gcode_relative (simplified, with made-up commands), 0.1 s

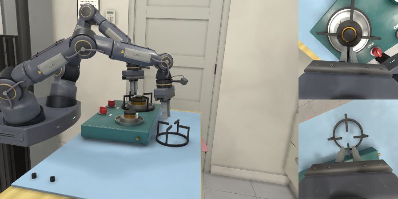R 658 -38 972, 13 -3 -99, -24 -97 0, 23. L 450 206 998, 10 -10 -99, -68 -73 0, 7. Base. Camera 763 -989 1274, -18 95 -24, 98 20 5

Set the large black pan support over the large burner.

T1 G91 G1 X0.0 Y-0.1 Z-7.1
T2 G91 G1 X0.0 Y0.0 Z0.0 A0.0 B0.0 C0.0 S21.5
